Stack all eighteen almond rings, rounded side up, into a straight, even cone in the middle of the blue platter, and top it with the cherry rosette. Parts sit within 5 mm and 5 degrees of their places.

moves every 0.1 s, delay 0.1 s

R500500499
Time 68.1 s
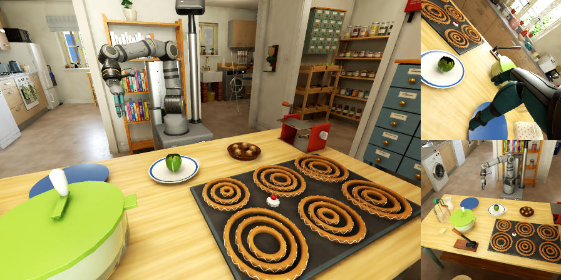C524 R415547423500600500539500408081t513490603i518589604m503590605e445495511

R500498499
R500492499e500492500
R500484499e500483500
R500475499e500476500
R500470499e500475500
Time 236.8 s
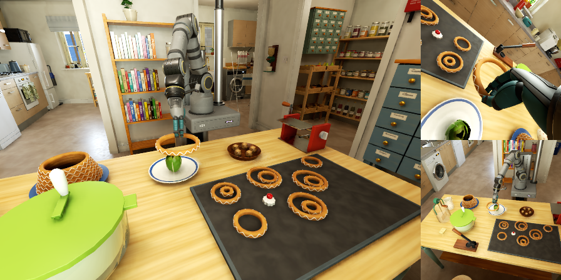C524 R470560397500599510501510401007t513533604i517552605m503553605e474471486

R428506498500524501500
R428507499500524501500
R428507500500524500500
R428507501500525501500e481513487
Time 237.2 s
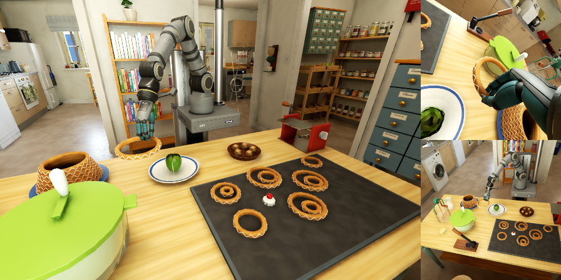C524 R444562396503599510471511405007t513533604i517552605m504553605e470474482

R428508503500525501500e480514486
R428509504499524501500e481516485
R429509505499524501500e481519483
R431509505500523501500
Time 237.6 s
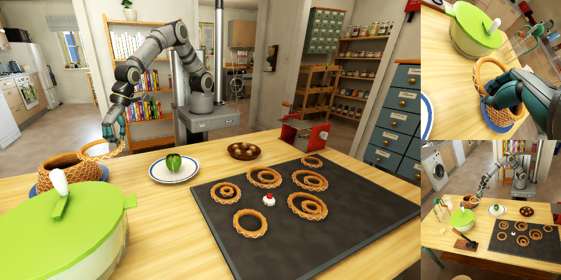C524 R418565396506599509444511418007t513533604i517552605m504553605e463479477

R435509506500522501500
R441509506500520501500
R451509506499517501500
R462510505500513501500
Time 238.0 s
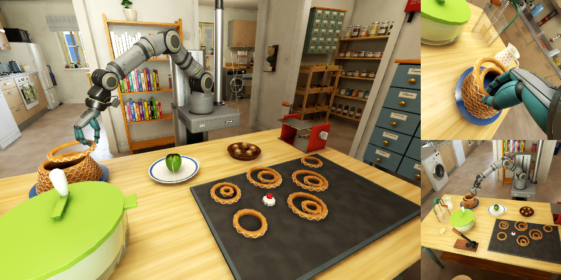C524 R394568399508599507424511436007t513533604i517552605m504553605e455487471

R474509503500509501500
R483508502500506501500
R492504500
Rt501516494m500495498
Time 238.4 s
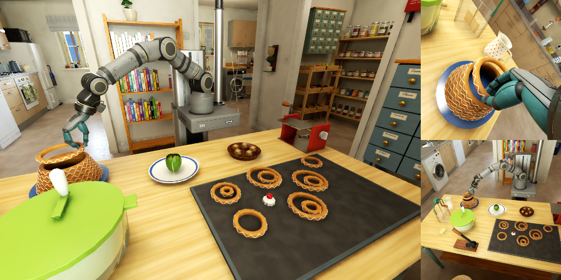C524 R385572400509599506417511445007t513533604i517552605m504553605e451494468

hold
hold
hold
hold
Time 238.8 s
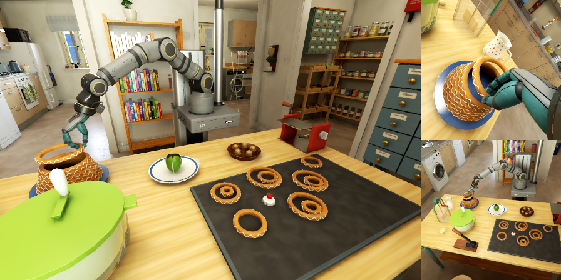C524 R384572400508599506417510446007t513533604i517552605m504553605e451494467

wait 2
R503506499
R505511498
R505514498
R503513499
R501511500
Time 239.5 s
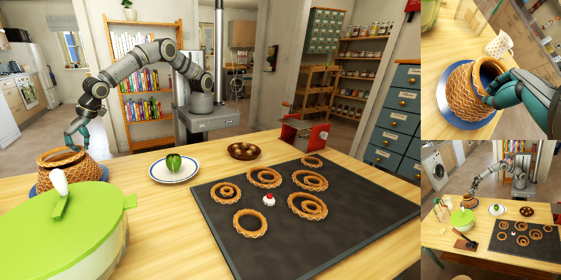C524 R386575399508599506417510446007t513533604i517552605m504553605e451495466

R500510500
R501507500
R501504500t502512495i500490496m500496498
Rt501504499i500497499m500499500
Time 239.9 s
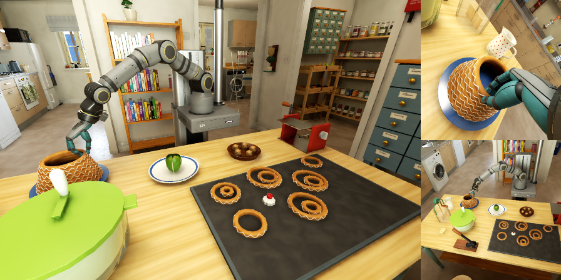C524 R386578399508599506417510446007t513533604i517552605m504553605e451497466

Rt500499500i500501500m500501500
Rt500499500i500501500m500502500
Rt500499500i500502500m500502500
Rt500498500i500502500m500503500
R500500500t500496500i500504500m500504500
Rm500502500
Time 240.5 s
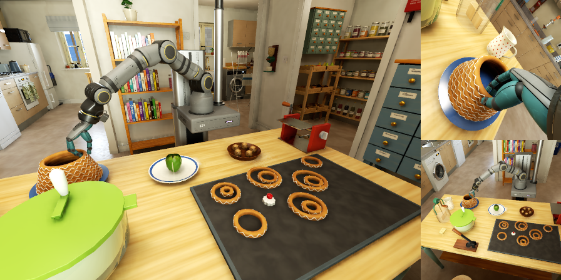C524 R386579399508599506417510446014t513529604i517555605m504556605e451497466

Rt500495500i500501500m500499500
Rt500496500i500499500
Rt500496500
hold
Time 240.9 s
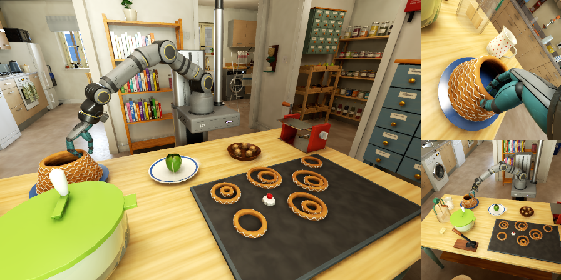C524 R386579399508599506417510446019t512525604i517557605m504557605e451497466

hold
hold
R501495500
R503489501
R508482504500497500500
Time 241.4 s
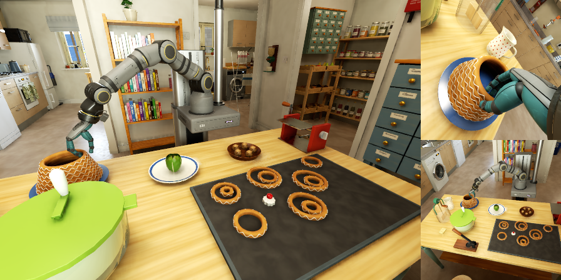C524 R386578399508599506417510446021t512522604i517556605m504556605e451497466

R515479508500494500500
R526482514500489500500
R538489519500485499500
R547495522500481499500
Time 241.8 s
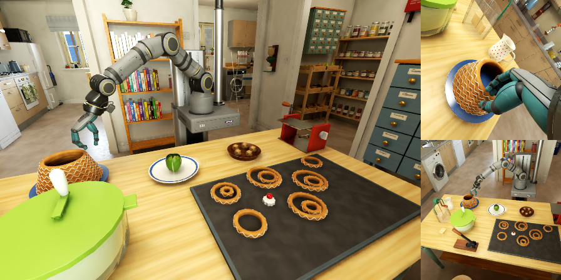C524 R392572403507600506422510438021t512522604i517556605m504556605e453490470

R552498524500478499500
R555499523500477500500
R556500522501477500500
R556501519501477499500
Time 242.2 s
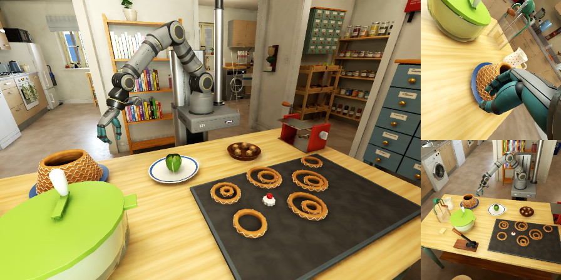C524 R410571412505600507441509420021t512522604i517556605m504556605e459479482

R555502517501477499500
R555502514500477499500
R555503512500477499500
R556503510501477499500
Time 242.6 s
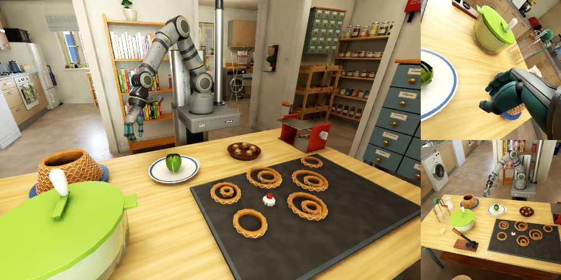C524 R430572418503600509466509407021t512522604i517556605m504556605e463473492

R555504508501476499500
R556504506500476499500
R555505504500477499500e496500511
R556505501500477499500e495501507
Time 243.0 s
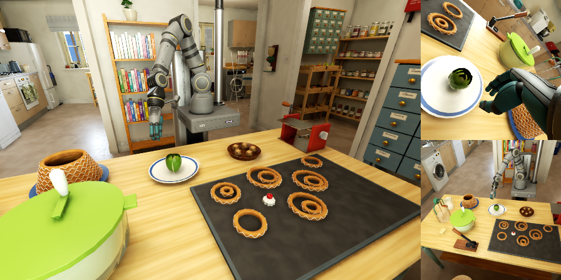C524 R447573421500599510490510401021t512522604i517556605m504556605e466471498

R555506499500477499500
R555506497500477499500
R555508495500477499500
R555509492500477499500
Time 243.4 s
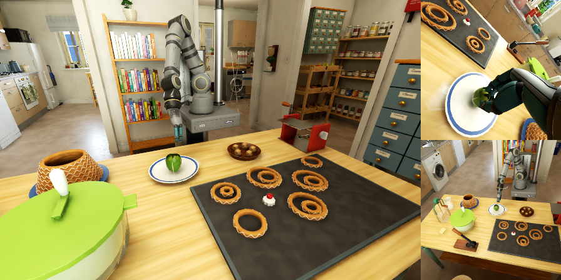C524 R469575422497599510522510403021t512522604i517556605m504556605e464471499

R555510491500477499500
R554510489500477499500
R554510487500477500500
R555511485500477500500
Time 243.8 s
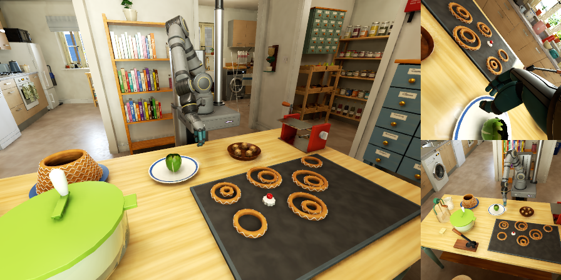C524 R489579419495599509549510413021t512522604i517556605m504556605e463474491

R555512482500477500500
R554513480500477499500
R554513478500477499500
R554513477500478500500
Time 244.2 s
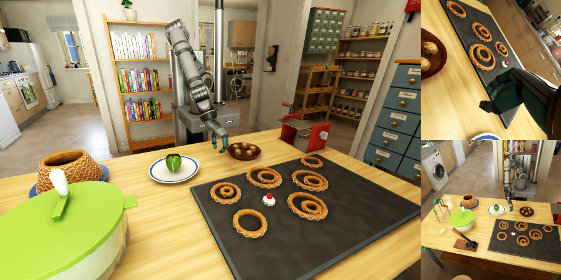C524 R509583413493599507572510431021t512522604i517556605m504556605e464479477

R554514475500478500500
R549514476499480500500
R542515478499482499500
R530513483499487499500
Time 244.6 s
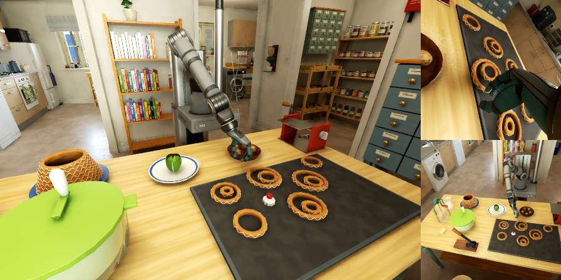C524 R528589404491599506588511453021t512522604i517556605m504556605e469489461

R520510488499492499500
R510506494499496500500
hold
R500500500500500500500
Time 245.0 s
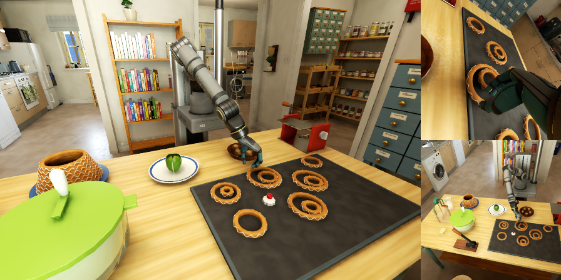C524 R535592401491599504592510462021t512522604i517556605m504556605e473496454

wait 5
R499500500
hold
hold
hold
R499510500
R498519500
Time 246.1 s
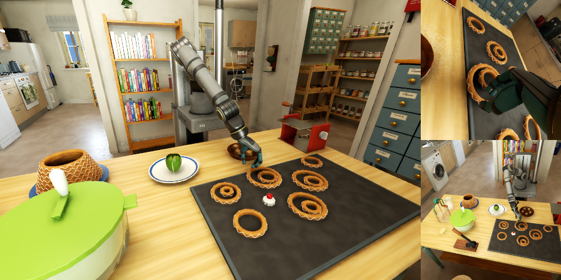C524 R535592401491599504592510462021t512522604i517556605m504556605e473496454

R499522499
R500518499
R501513500499499500500
R500510500
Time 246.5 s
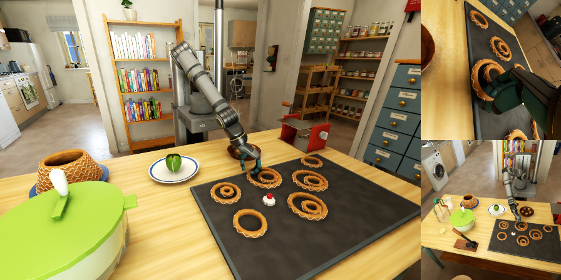C524 R534599400491599504592510462021t512522604i517556605m504556605e473500451

R500506500
R500505500
hold
hold
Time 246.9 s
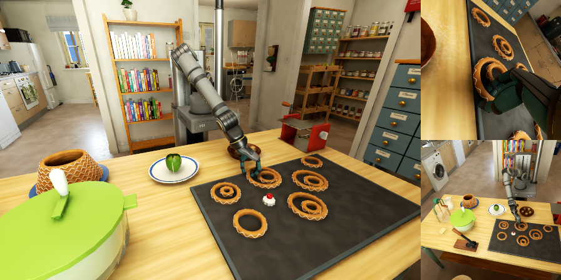C524 R535602400491600503592510463021t512522604i517556605m504556605e473502450

hold
Rt500505500i500496500m500496500
hold
R499502500i500496500m500496500
Rt500504500i500495500m500495500
Rt500504500i500495500
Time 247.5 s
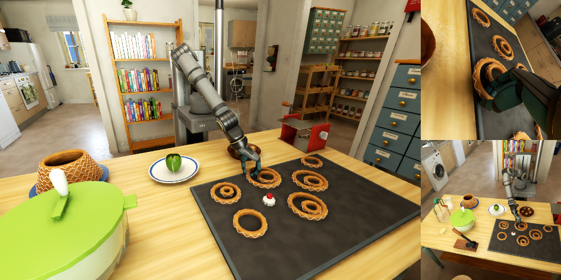C524 R535602400491600503592509463014t512527604i517553605m504553605e473502450

Rt500504500i500495500m500499500
Rt500501500i500499500m500499500
Rt501508497i500495498m500497498
Rt502515494i500490496m500494497
Rt502519492i500487495m500493497
Rt502518493
hold
Rm500493497
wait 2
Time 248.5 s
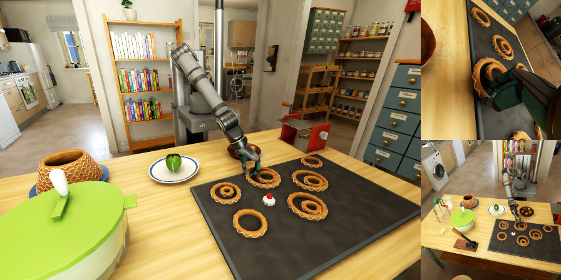C524 R535602400491600503592510463007t513530604i519550605m503550605e473502450

R499496500
R499491500
R498482499500501500500
R495476499501502500500
R486473497501506500500
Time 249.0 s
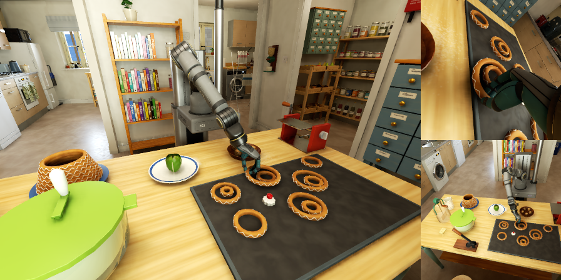C524 R534599400491600503592510462007t513530604i519550605m503550605e473500451

R477475494500510500500
R466478491500514500500
R458482490500517500500
R451484489500520500500
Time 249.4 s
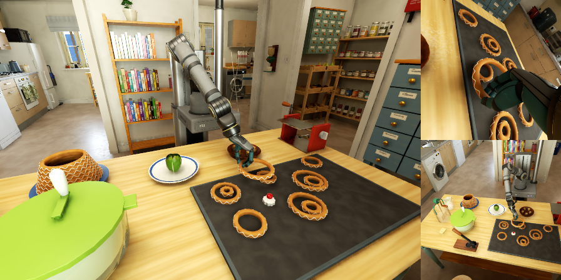C524 R527590398491599505588510453007t513530604i519550605m503550605e470494457

R447484489500522500500
R445484489500523500500
R445484489500523500500
R445485491500523500500
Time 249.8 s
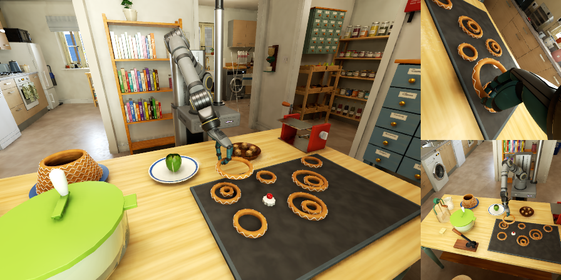C524 R506584394493600507570510429007t513530604i519549605m503550605e465488464

R445486492501523500500
R445486493500522500500
R445487494500522500500
R445487495500523501500
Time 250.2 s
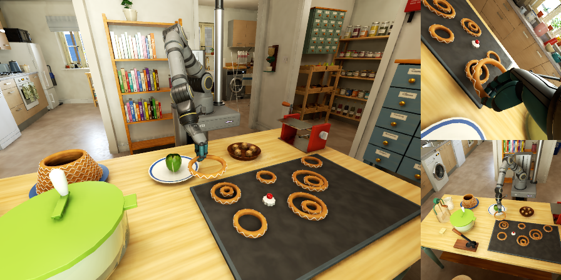C524 R486578391496600509547510412007t513530604i519549605m503550605e463484470

R445488496500523501500
R446488497500523501500
R445489498500523500500
R445489499500523500500
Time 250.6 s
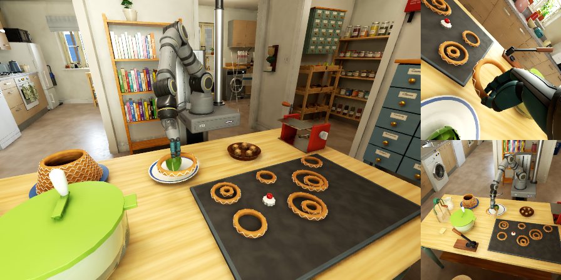C524 R469575389498599510523510403007t513530604i519549605m503550605e463481474

R445490500500523500500
R446490502500522500500
R446490503500523501500
R445491504500523501500
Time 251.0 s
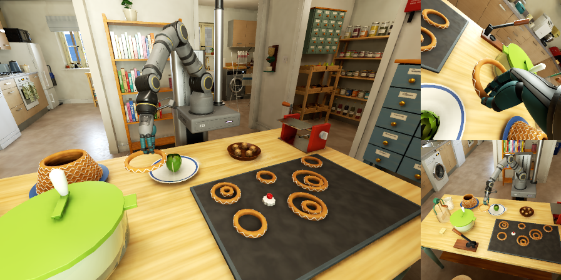C524 R449571389501599510495510401007t513530604i519549605m503550605e463480475

R445492504500523501500
R445493505500523500500
R446493506500522500500
R446494507500522501500
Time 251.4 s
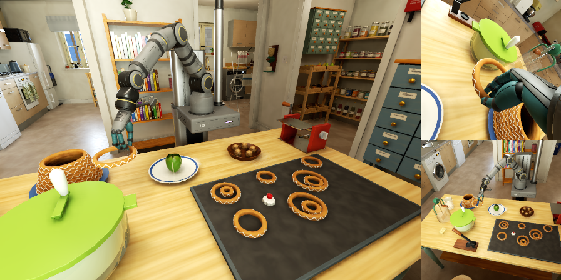C524 R427568391505599509463511408007t513530604i519549605m503550605e462481474

R445495508500523501500
R446497510500523501500
R446499510500523501500
R448500512500522501500i498487495m501493497
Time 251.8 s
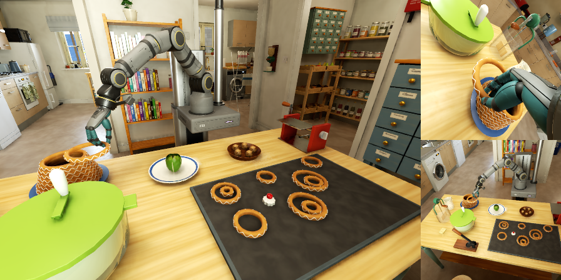C524 R407566394507599508439511422007t513530604i519549605m503550605e460485471

R450501511500521501500
R457503511500518501500
R465505509500515501500
R475506507500511500500
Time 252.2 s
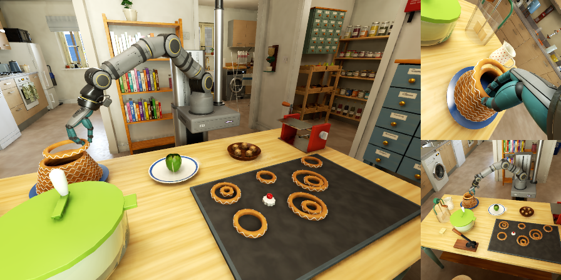C524 R391567397509599507423511437007t513530604i517549605m504550605e456491467

R483506504500507500500
R491504502
R497501501500501501500
R500500500
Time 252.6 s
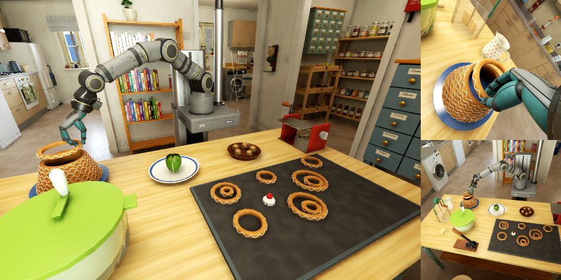C524 R384569399509599506416511446007t513530604i517549605m504550605e453495465

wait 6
R501499500
hold
hold
hold
R502506498
R503513496
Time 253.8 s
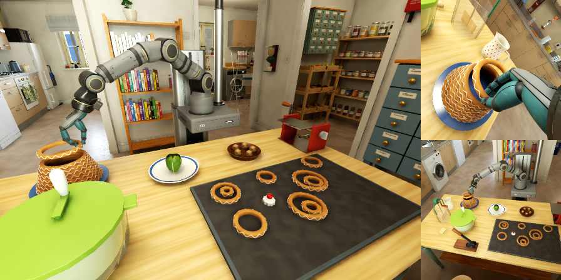C524 R384569399509599506416511446007t513530604i517549605m504550605e453495465

R503516497
R501513498
R501510500
R501507500
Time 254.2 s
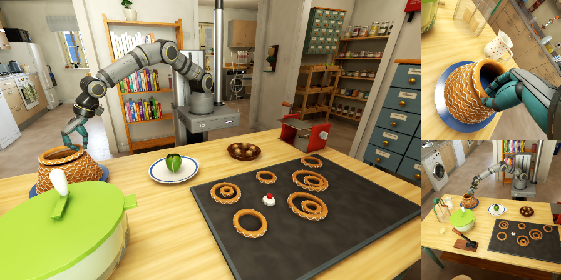C524 R384574398509599506416511446007t513530604i517549605m504550605e453497464

R501504500
R500502500t501513495i500491496m500496498
R500501499t500504499i500497499m500499500
Rt500499500i500501500m500501500
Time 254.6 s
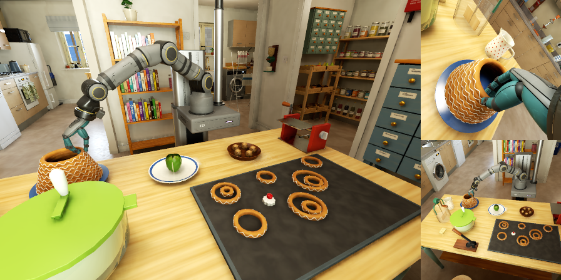C524 R384576398509599506416510446007t513530604i517549605m504550605e453497463

Rt500499500i500501500
Rt500499500i500502500m500502500
Rt500499500i500503500m500503500
Rt500496500i500505500m500505500
Rt500495500
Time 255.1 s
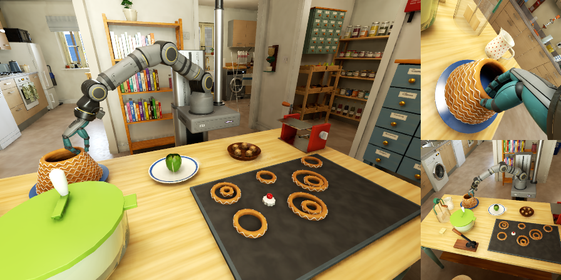C524 R384576398509599506416510446013t512526604i517553605m504553605e452498463

hold
Rt500498500
hold
hold
R501495500
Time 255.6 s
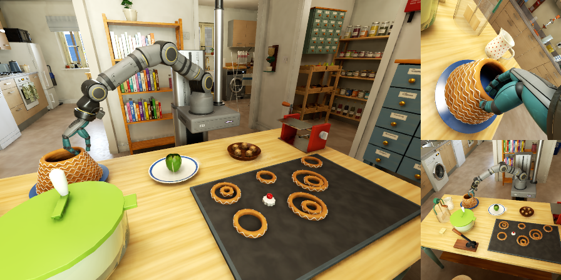C524 R384576398509599506416510446021t512522604i517556605m504556605e452498463

R503489500
R509482500500498500500
R518479499500495500500
R532483499500490500500e512475514
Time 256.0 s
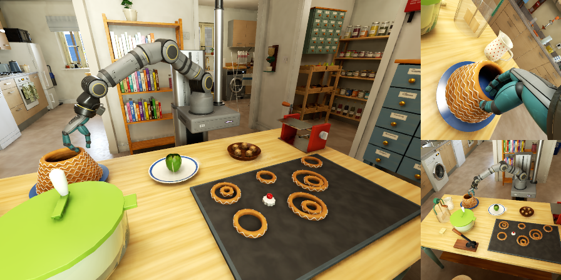C524 R386572398509599506417510445021t512522604i517556605m504556605e453496464

R546490498500486500500
R557496498500482500500
R564500498500480500500
R566501498500479499500
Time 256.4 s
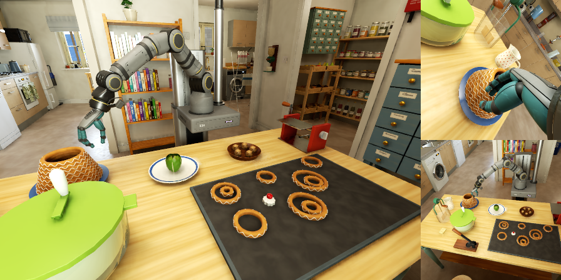C524 R402569398507600507428510431021t512522604i517556605m504556605e459486469

R566502498500479499500
R567502497501479499500
R567503498501479500500
R567503498500479500500
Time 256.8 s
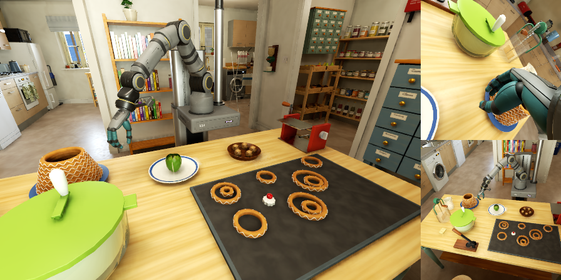C524 R426569398505600508449510415021t512522604i517556605m504556605e466479475

R566504498500479499500
R566504497500480499500
R566505497501480499500
R567506498501479500500
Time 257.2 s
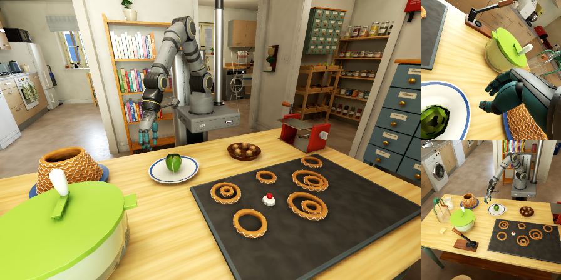C524 R450571397503600509472510404021t512522604i517556605m504556605e471475479

R567506498500479500500
R566507498500479499500
R566507498500480499500
R566507497500479499500
